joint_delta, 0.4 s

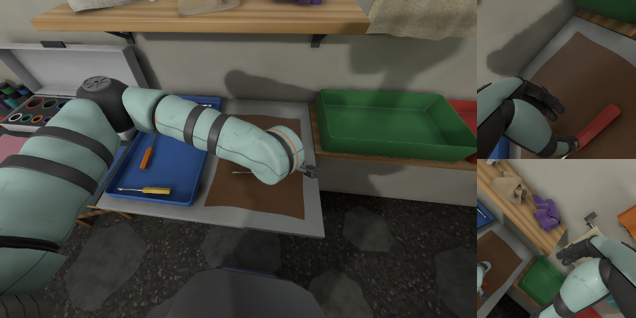R joints 170 62 -77 89 -121 147 -170, 329 -96 545, 0 0 -100, 100 0 0, 81, tips 13 -10 103, 18 89 104, 3 90 105. L joints 100 34 -80 118 92 -121 152, 467 -13 60, 1 0 -100, -100 -10 -1, 31, tips 13 -17 105, 18 -61 105, 3 -61 105. Torso joints 141. Base. Head 9 41. Camera 211 12 455, 54 11 -83, 14 -99 -4

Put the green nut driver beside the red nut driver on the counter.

L464606549520472554369500t500500500i500499500m500499500 B500500500 E499500
